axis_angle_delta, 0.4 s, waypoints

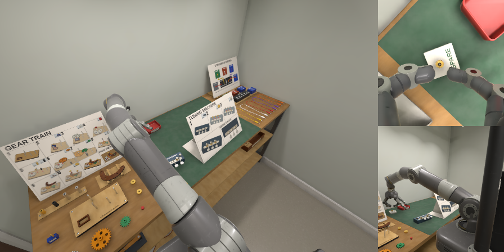R 857 34 64, 21 -15 -97, -59 -81 0, 16, tips 0 -21 158, 30 125 157, 0 19 160, -30 122 159. Base. Camera 12 112 766, 65 -40 -65, -53 -85 0

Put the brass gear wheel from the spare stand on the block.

position: 0.0 0.1 -3.9; gripper: 1.7; thumb: 0.0 0.0 0.0; index: 0.0 0.0 0.1; middle: 0.0 0.1 0.0; ring: 0.0 0.2 -0.2
base: 0.0 0.0 0.0
